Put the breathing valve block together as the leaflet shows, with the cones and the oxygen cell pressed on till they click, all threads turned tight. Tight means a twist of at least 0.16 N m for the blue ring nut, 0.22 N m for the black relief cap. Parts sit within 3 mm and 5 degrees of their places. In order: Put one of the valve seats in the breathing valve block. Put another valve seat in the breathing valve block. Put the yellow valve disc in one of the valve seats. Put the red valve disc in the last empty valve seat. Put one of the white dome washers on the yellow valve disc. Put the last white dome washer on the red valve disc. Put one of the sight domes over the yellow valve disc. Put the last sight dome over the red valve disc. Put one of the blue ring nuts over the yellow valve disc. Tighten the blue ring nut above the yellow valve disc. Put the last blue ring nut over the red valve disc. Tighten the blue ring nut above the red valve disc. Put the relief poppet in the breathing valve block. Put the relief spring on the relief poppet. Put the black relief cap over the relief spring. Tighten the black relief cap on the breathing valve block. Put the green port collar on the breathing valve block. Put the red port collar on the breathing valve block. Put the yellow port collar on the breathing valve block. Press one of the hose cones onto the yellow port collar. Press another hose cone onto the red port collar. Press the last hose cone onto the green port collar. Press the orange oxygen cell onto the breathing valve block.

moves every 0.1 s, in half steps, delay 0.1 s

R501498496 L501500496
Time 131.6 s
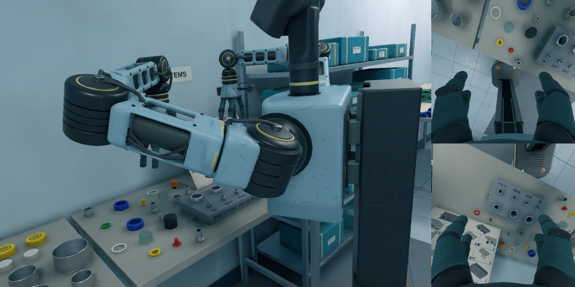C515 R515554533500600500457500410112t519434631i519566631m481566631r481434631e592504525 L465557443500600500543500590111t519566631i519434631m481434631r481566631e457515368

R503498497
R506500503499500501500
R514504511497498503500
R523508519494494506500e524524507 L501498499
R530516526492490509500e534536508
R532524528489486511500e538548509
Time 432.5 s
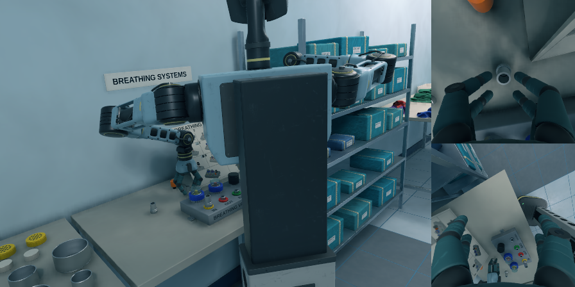C515 R580560558500600500526500403112t519434631i519566631m481566631r481434631e641517513 L465626545500600500590500544031t518523631i519476631m481476631r481524631e418540491

Lt500495500i500504500m500504500r500495500
Lt500495500i500504500m500504500r500495500
Lt500495500i500504500m500504500
Lt500495500i500504500m500504500r500495500
Lt500499500i500504500m500504500r500495500
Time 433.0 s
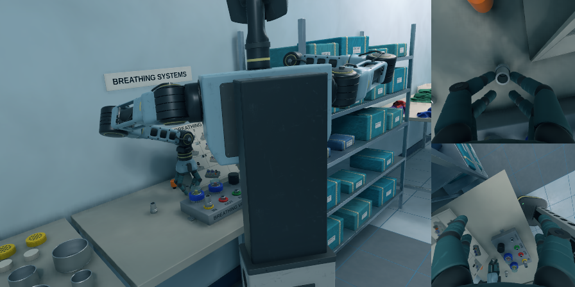C515 R580560558500600500526500403112t519434631i519566631m481566631r481434631e641517513 L465626545500600500590500544019t518516631i519481631m481481631r481517631e418540491

Li500499500m500504500
Lm500504500r500495500
Lm500504500r500495500
Lm500504501
Lm500501501r500495500
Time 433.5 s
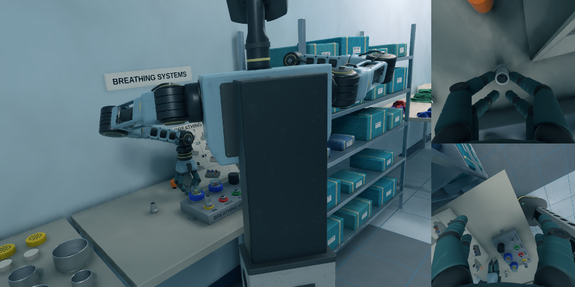C515 R580560558500600500526500403112t519434631i519566631m481566631r481434631e641517513 L465626545500600500590500544020t518516631i519480631m481487631r481510631e418540491

Lm500498500r500495500
hold
Lt500496499i500505499m500506498r500497498
Lt500493497i500510497m500512496r500493496
Lt500491496i500514495m500515494r500491494
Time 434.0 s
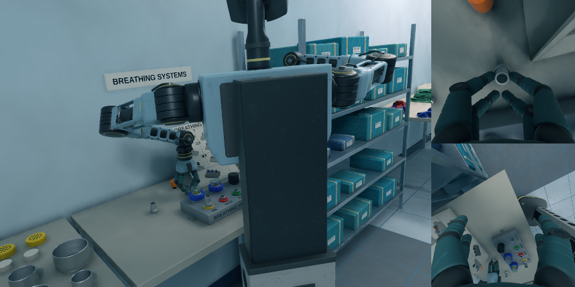C515 R580560558500600500526500403112t519434631i519566631m481566631r481434631e641517513 L465626545500600500590500544018t518515631i519481631m481489630r481505630e418540491

hold
Lr500492496
Lm500510496
Lt500493498
hold
hold
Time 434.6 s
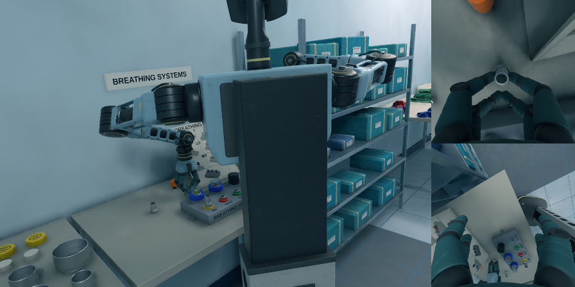C515 R580560558500600500526500403112t519434631i519566631m481566631r481434631e641517513 L465626545500600500590500544016t518514630i519482631m481493630r481504629e418540491

L501482499500498500500
L504462496500494500500
L514430486500482500500
L528408471500468500500
L547402454500452500500e489466492
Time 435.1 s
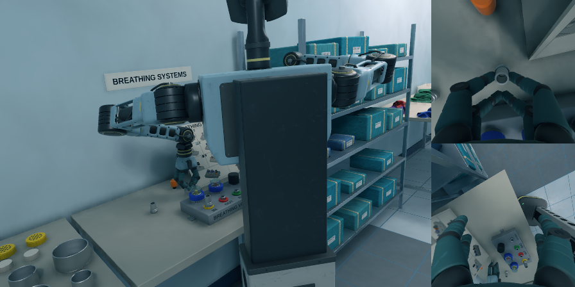C515 R580560558500600500526500403112t519434631i519566631m481566631r481434631e641517513 L466619544500600500587500549016t518514631i519482631m481493630r481504629e417537490

L564410440500442500500e494472497
L577424427500432500500e500476506
L584438419497428500500
L589450414497424500500
L592460414497424500500
